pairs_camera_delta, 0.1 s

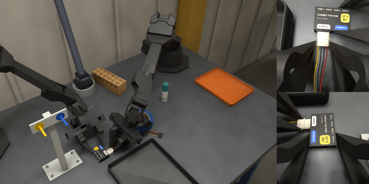R -149 206 927, 46 89 -2, -79 39 -48, 39. L -88 201 927, -45 84 31, -61 -54 58, 22. Camera 777, 0 -75 -66

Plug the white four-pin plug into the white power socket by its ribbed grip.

R: grip=-10 | L: position x=-1 y=+1 z=-1 rotation rx=+0.1 ry=+0.2 rz=+0.0 grip=-10
